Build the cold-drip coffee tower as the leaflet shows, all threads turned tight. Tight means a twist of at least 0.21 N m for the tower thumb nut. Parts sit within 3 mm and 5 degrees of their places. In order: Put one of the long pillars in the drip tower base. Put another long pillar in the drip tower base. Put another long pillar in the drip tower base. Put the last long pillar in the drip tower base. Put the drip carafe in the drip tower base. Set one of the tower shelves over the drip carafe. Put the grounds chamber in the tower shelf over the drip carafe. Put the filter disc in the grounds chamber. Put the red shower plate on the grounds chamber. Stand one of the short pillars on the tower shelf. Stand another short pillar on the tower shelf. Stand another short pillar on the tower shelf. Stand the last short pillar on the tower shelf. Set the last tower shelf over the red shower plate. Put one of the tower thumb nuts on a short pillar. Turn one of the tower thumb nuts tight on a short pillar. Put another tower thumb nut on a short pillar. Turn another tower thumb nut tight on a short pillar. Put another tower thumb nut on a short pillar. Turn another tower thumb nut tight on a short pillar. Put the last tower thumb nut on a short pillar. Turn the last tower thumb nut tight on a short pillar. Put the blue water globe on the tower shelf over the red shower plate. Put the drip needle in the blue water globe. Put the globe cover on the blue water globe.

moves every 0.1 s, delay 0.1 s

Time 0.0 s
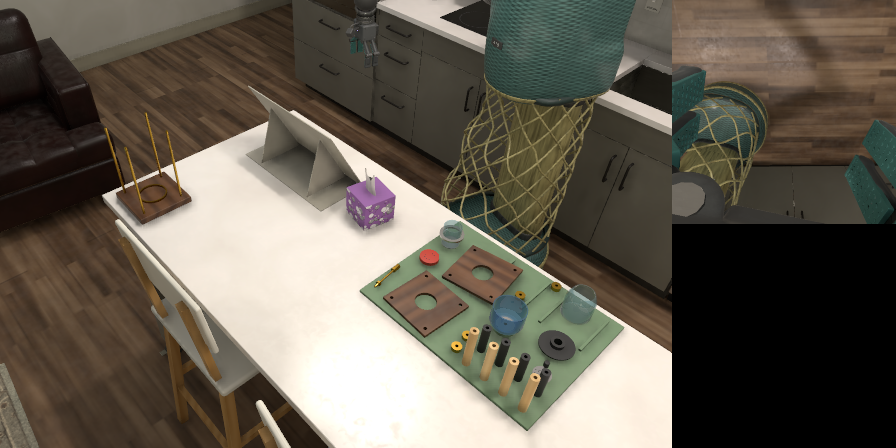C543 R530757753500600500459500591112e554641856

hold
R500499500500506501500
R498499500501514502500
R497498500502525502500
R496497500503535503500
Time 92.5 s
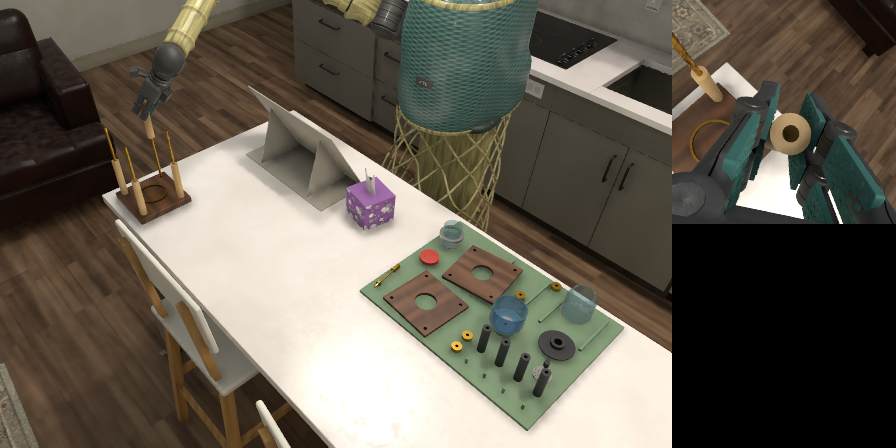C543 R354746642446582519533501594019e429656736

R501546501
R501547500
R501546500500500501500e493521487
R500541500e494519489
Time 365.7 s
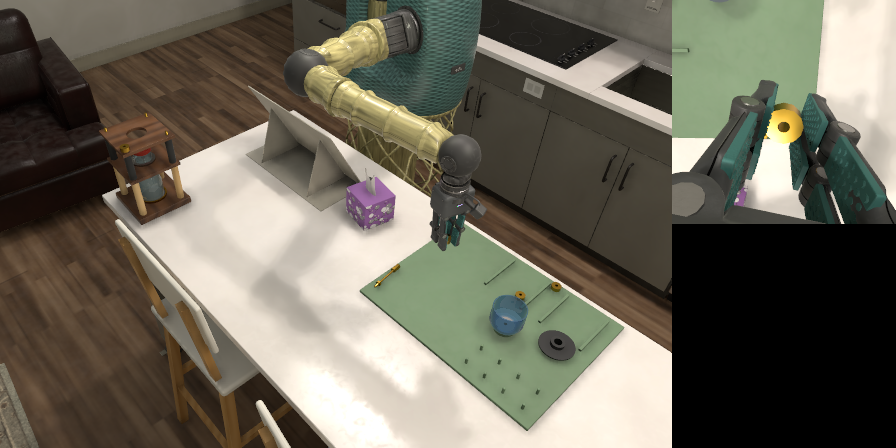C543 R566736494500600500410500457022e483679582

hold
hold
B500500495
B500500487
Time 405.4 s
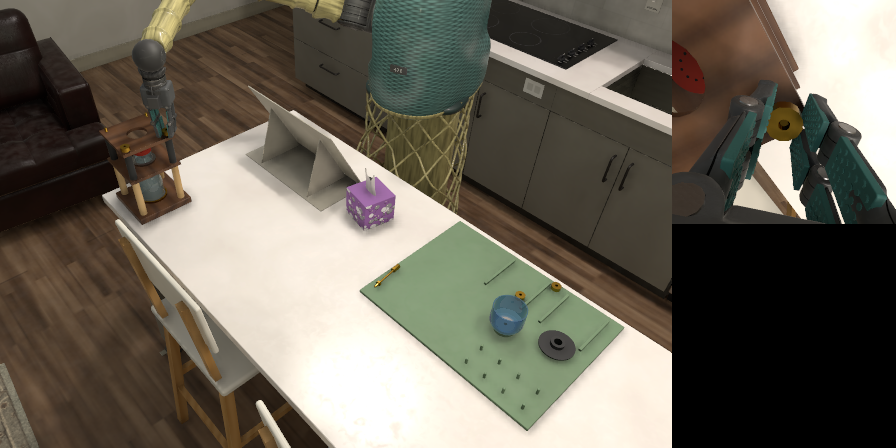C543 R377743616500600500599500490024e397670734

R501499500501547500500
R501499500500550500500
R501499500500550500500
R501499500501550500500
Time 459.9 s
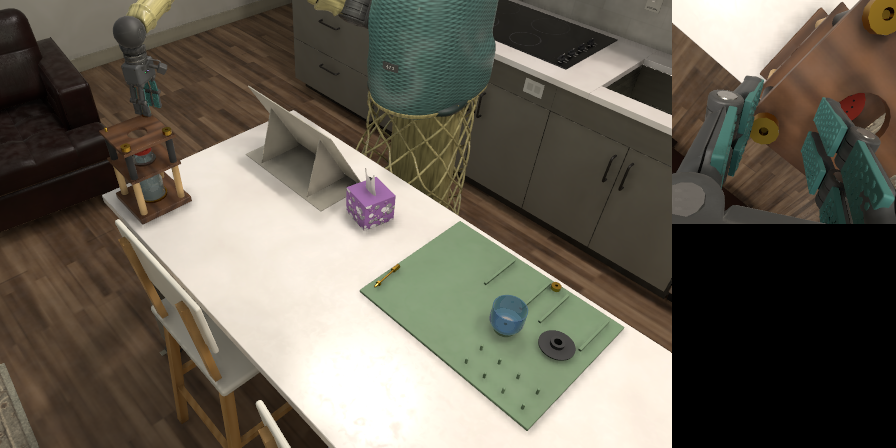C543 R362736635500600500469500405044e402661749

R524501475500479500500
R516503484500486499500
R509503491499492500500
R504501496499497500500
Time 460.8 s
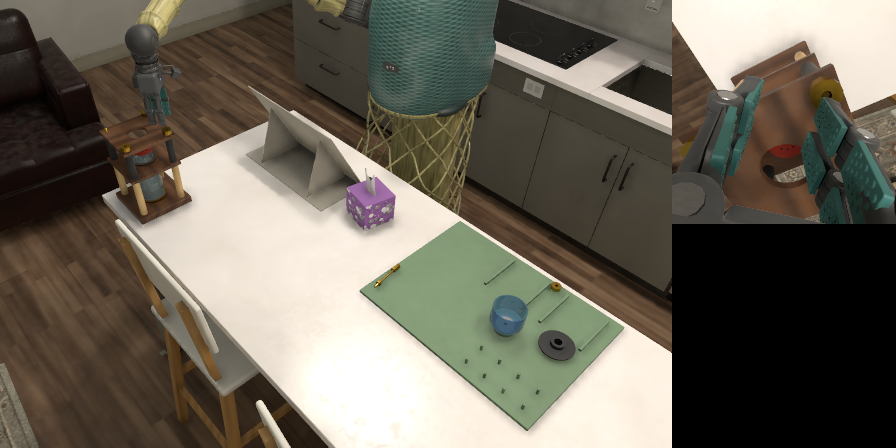C543 R371737625500600500498500400044e403661740

B500500518
B500500528
R502500497 B500500537
B500500545
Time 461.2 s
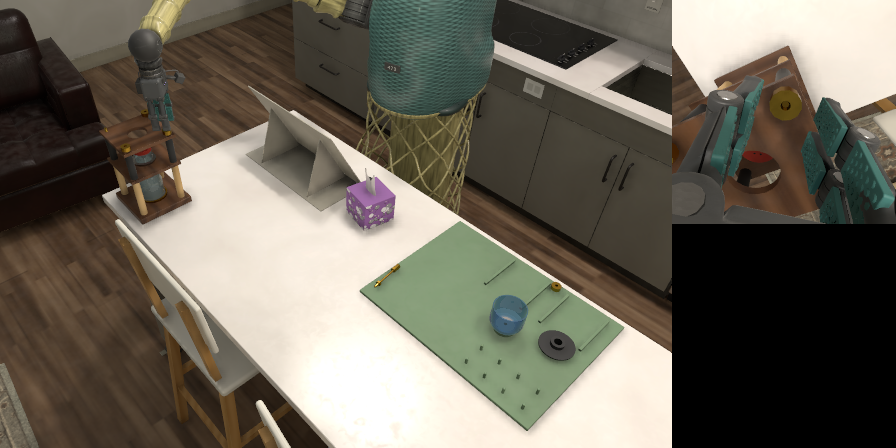C543 R377737614501600499503499400044e403661731

R502499499 B500500553
R502499499 B500500560
B500500566
B500500571
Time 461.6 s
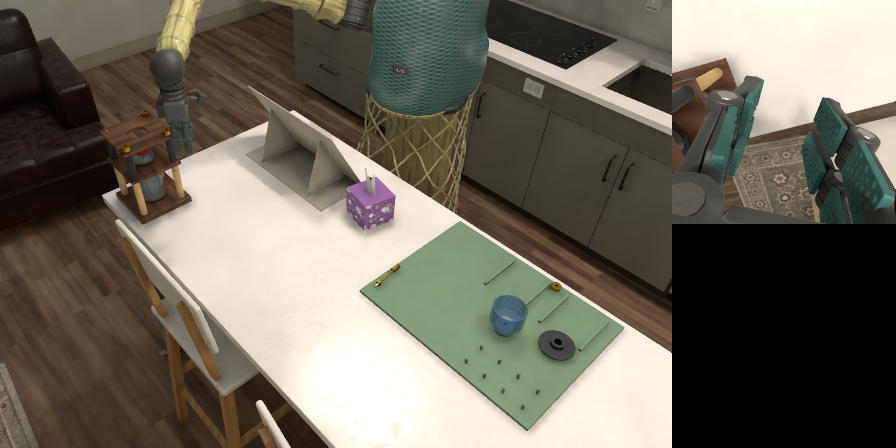C543 R400737584501600500519499402044e407661703

B500500575
R502499500 B500500577
B500500579
R502499500500499500500 B500500580
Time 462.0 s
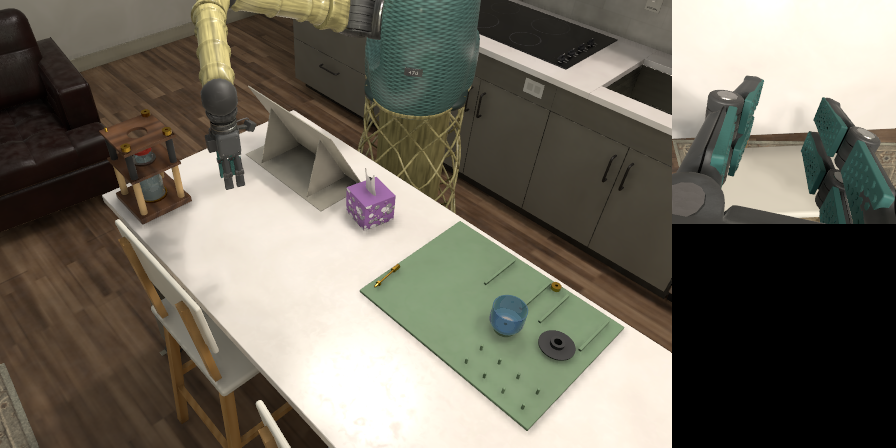C543 R441737547501600500540500409044e420661665

B500500579
B500500576
R500499501 B500500572
B500500568
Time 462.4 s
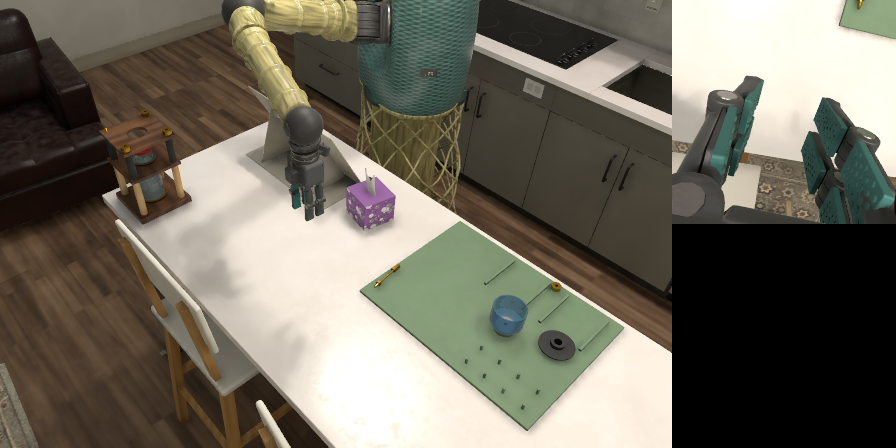C543 R491737519501600500562500422044e443661629

B500500563
R500499501 B500500557
B500500549
R499499502 B500500541
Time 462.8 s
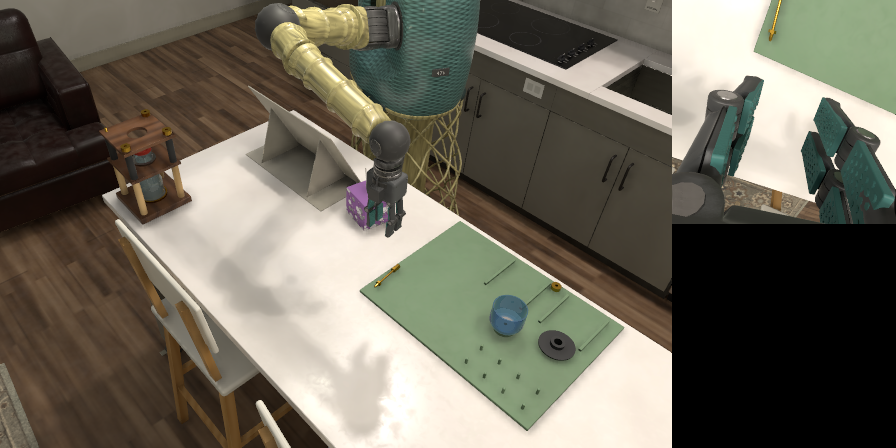C543 R536737507501600501576500435044e467661605

B500500533
R499499501 B500500523
R499499500 B500500513
R497499501500501500500
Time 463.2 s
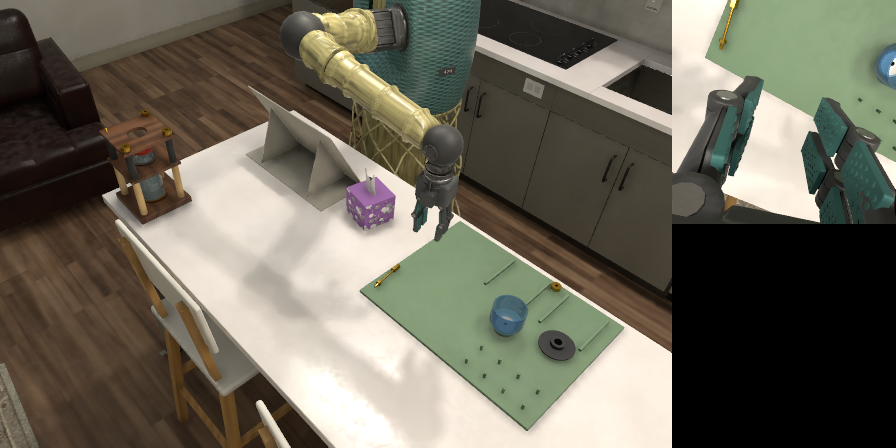C543 R560737504500600500582500443044e481661594

R498500501
hold
hold
hold
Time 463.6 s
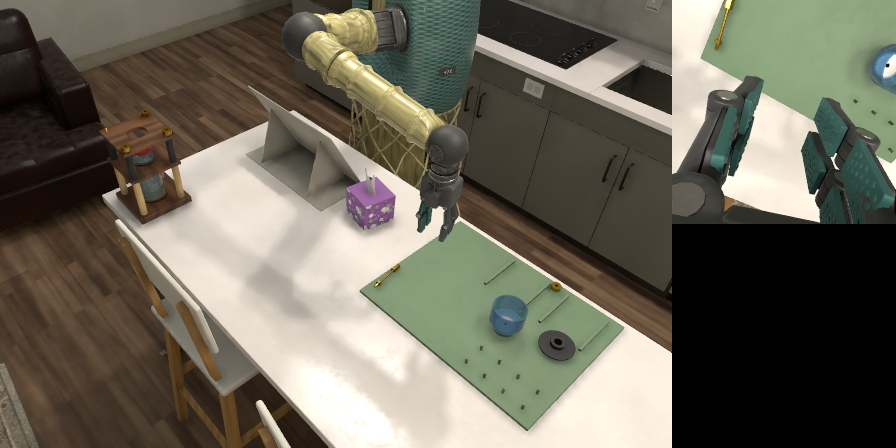C543 R561737504500600501582500443044e482661593

hold
hold
R511505502500492500500
R523512504500484500500
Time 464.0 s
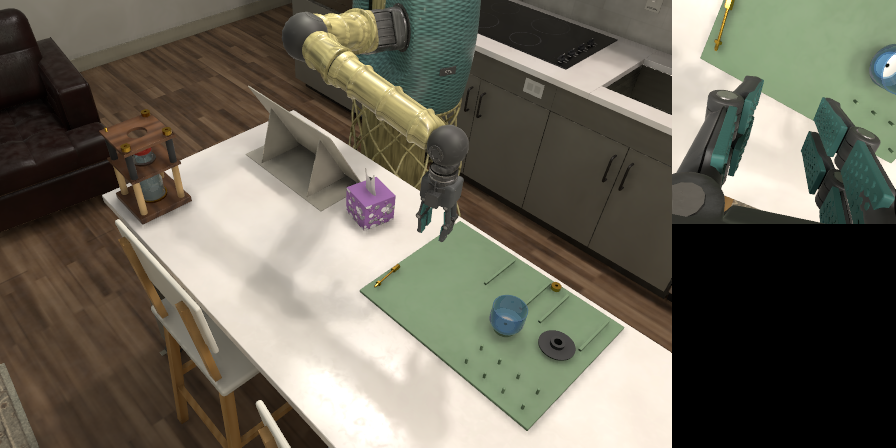C543 R561737504500600501582500443044e482661593

R536520507500475500500
R546525509499467500500
R550527510499463500500
R551528510500462500500
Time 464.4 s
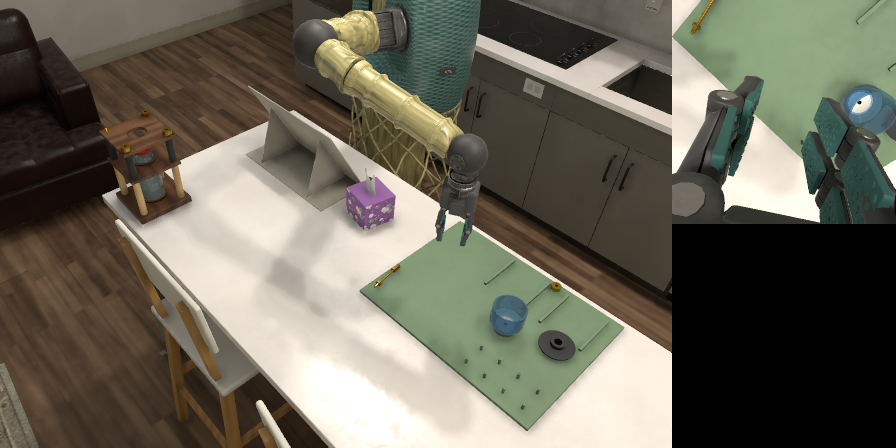C543 R576745506500600500597500477044e490664589

R551528510500462500500
R551529510499462500500
R551528510499462499500
R551528509500462499500
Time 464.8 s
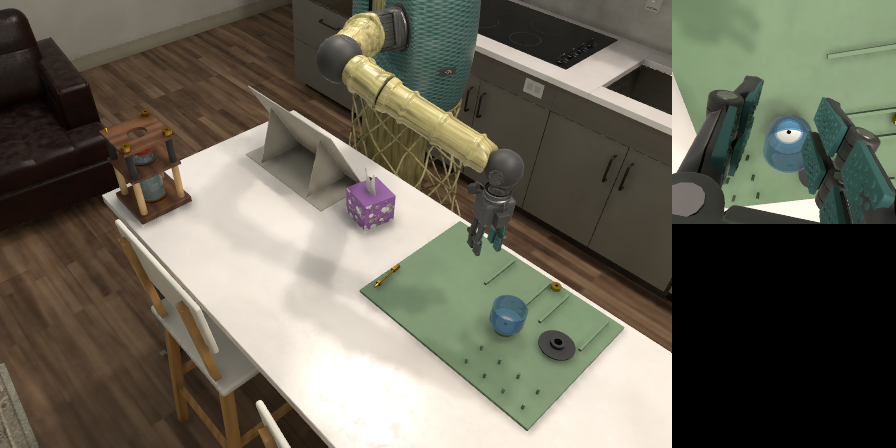C543 R598758510499600501594500535044e506671582

R551528509500462500500
R551528509499462500500
R551528510499462499500
R550528510500463499500
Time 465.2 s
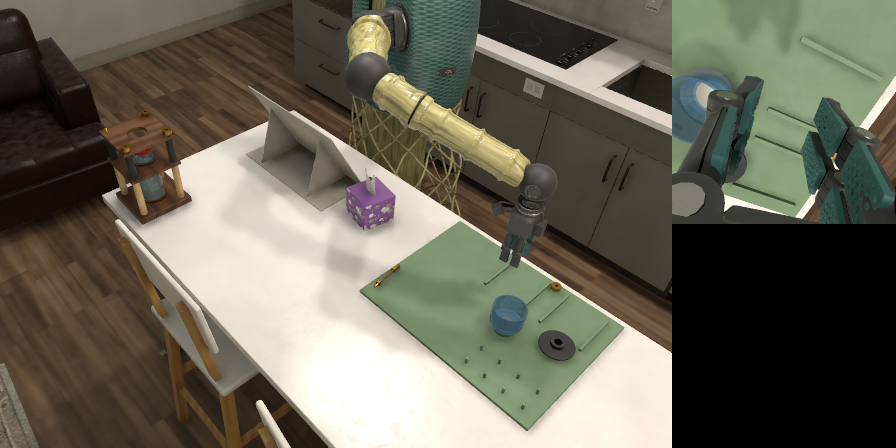C543 R621771514499600501559500581044e523680577

R550528510500465499500
R550528509499469499500
R545525508499477500500
R538520507499486500500
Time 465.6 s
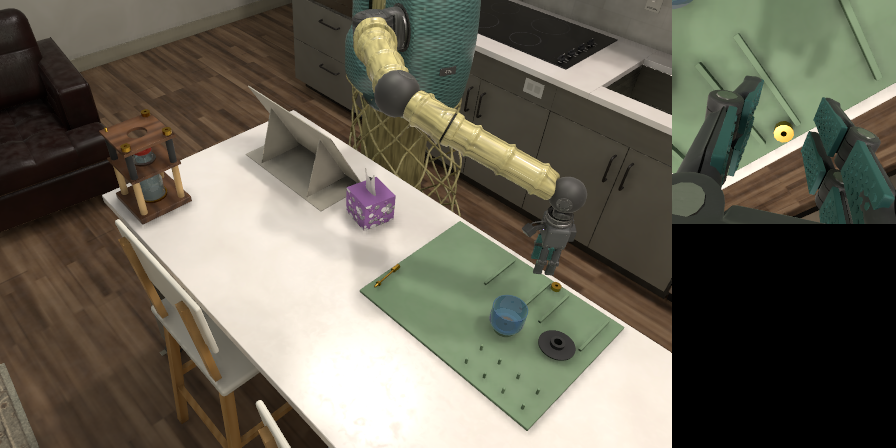C543 R643784518500600501509499600044e542691575

R528514505499493499500
R518510504499496499500
R508505501
hold
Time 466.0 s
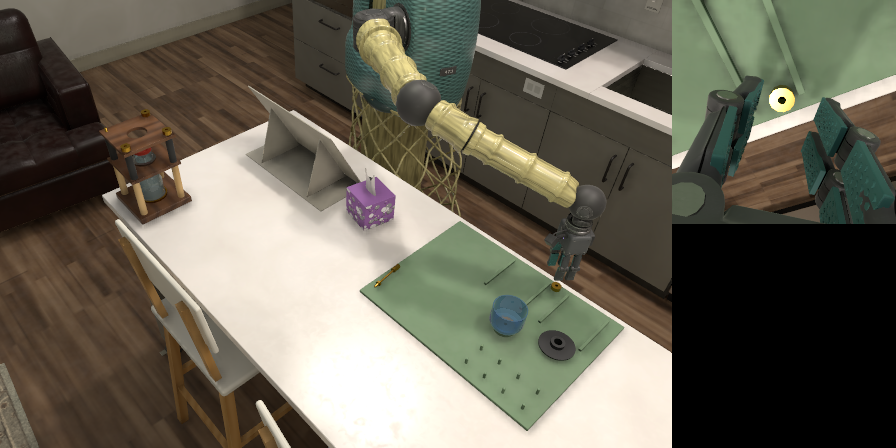C543 R656791521500600500494500600044e555697576

hold
hold
R500509500
R500520500
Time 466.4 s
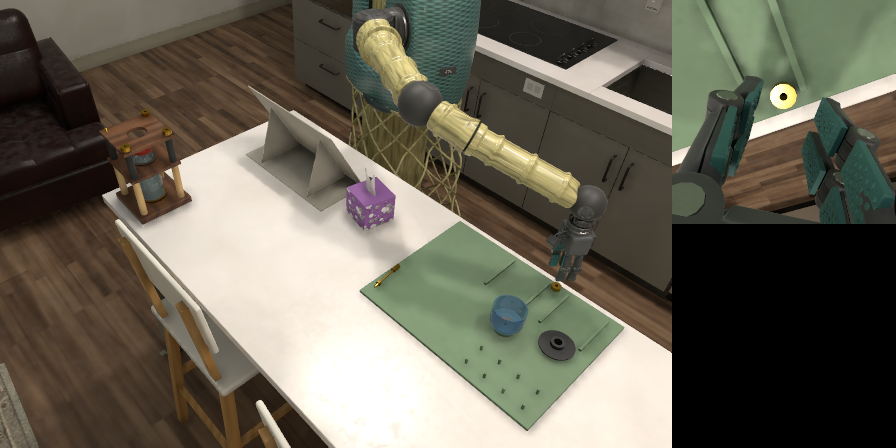C543 R657791521500600500494500600044e555698576

R500528500
R501529500
R501523501
R500516501
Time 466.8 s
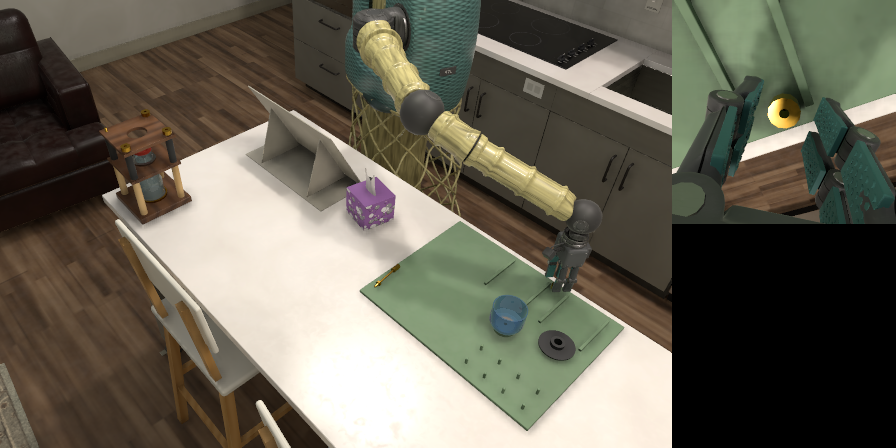C543 R657803521500600500494500600044e557704576

R500507500
hold
R500500500
R500500501500500500460
R500500501500500500460
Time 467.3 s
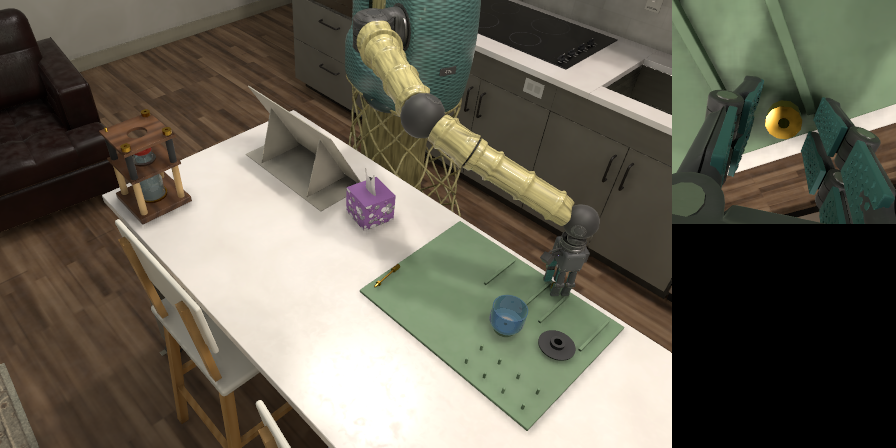C543 R657806521500600500494500600044e558707576

R500500500500500500460
R500500500500500500476
hold
hold
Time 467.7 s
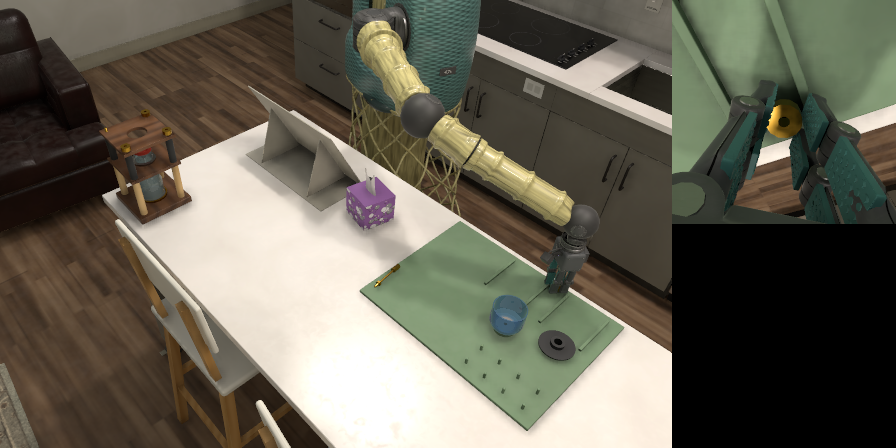C543 R657806521500600500494500600023e558707576

R500500500
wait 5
R501501500
hold
hold
R499487500500499500500
R495474498500498500500
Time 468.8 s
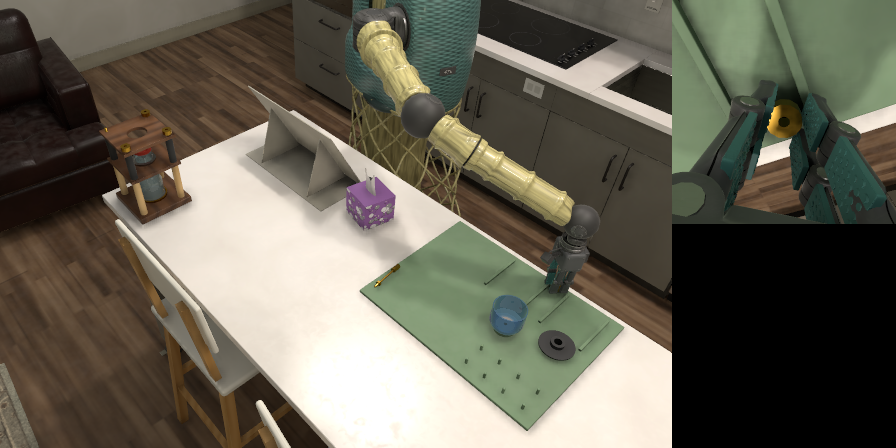C543 R657806521500600500494500600023e558707576

R477467491500492500500
R458467485500485500500
R447469481501482500500
R445470480501481500500
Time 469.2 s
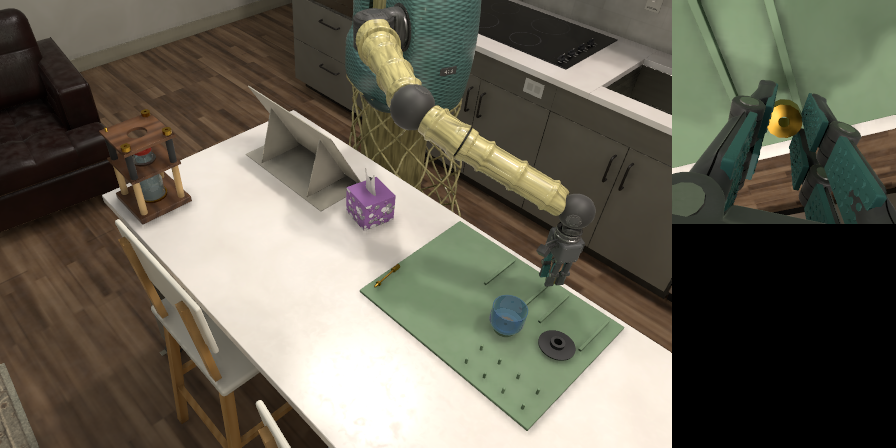C543 R647794517500600499481501598023e547699575

R446471480501481500500
R447470480501481501500
R447470480500481501500
R446470480500480500500
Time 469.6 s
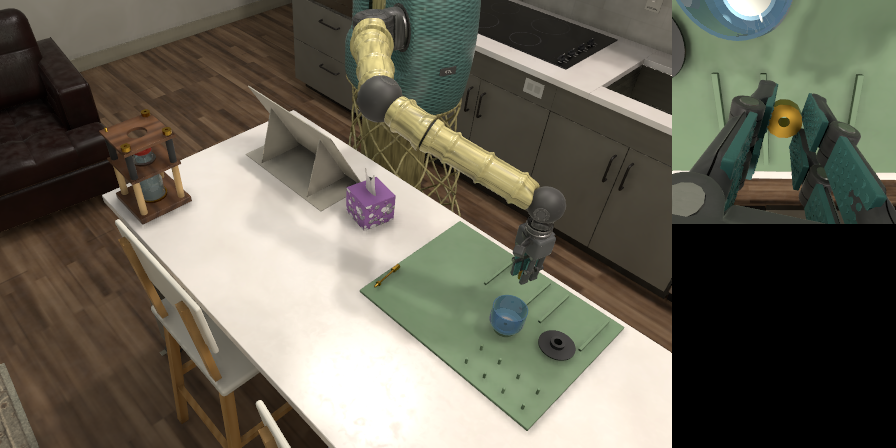C543 R623781508500600500454500589023e527693575

R446471480500480500500
R446471480500481501500
R447471481500481501500
R447470480500481500500
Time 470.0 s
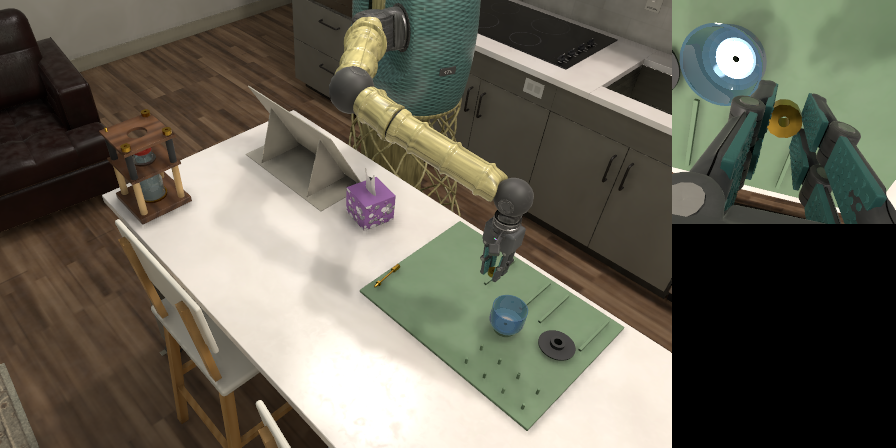C543 R599768499500600500429500571023e510688577

R447470480500481500500
R447471480500481501500
R447470480500481501500
R448470481500481501500
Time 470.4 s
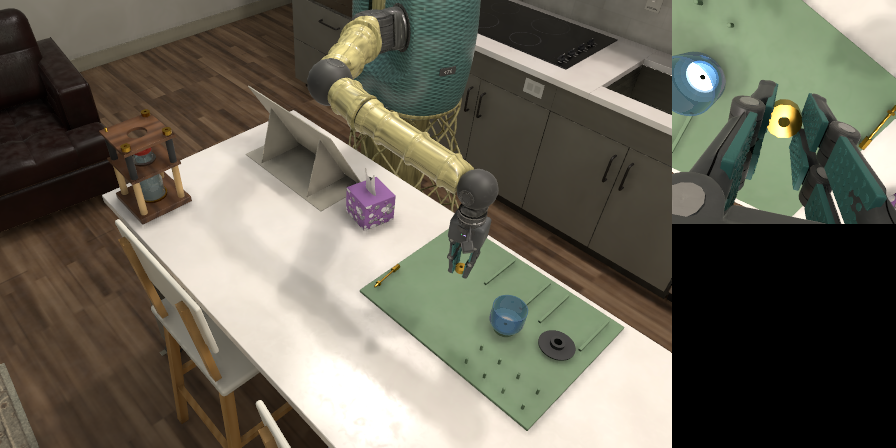C543 R575755490500600500412500547023e497684581

R447471481500483500500
R448471481500486500500
R452473482500490501500
R459476484499493501500
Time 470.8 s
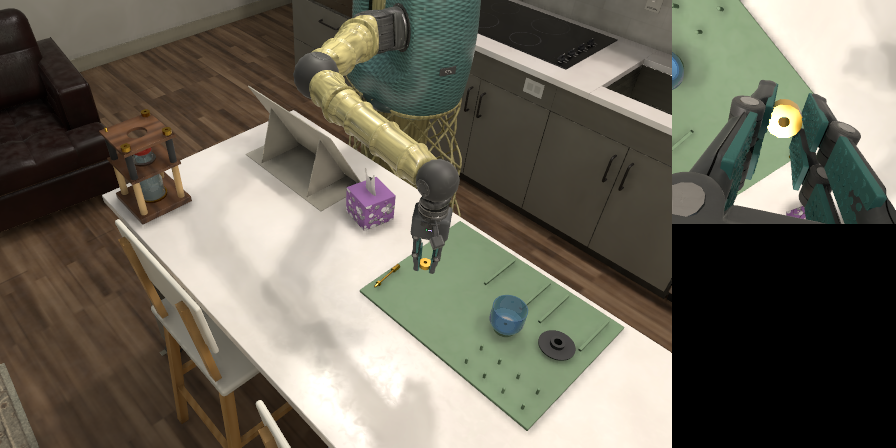C543 R551742481501600501403500523023e488682584

R470482489499496501500
R480487494500498501500
R491494497
R499498499
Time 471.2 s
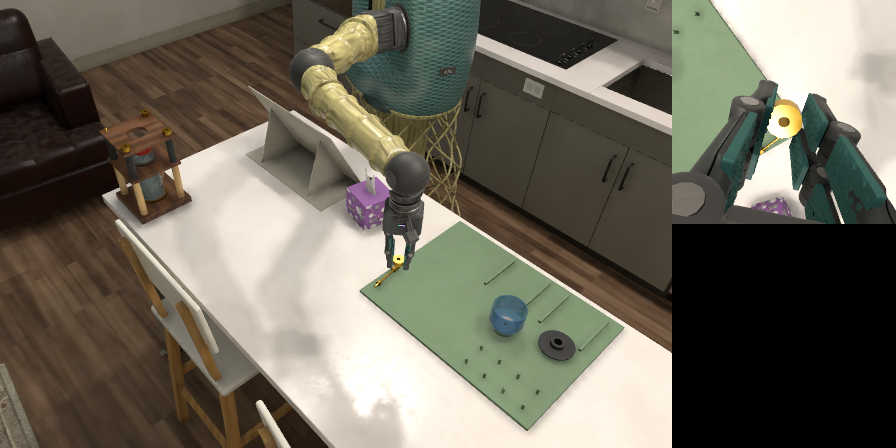C543 R536734476500600501401500516023e486680585

hold
hold
hold
hold
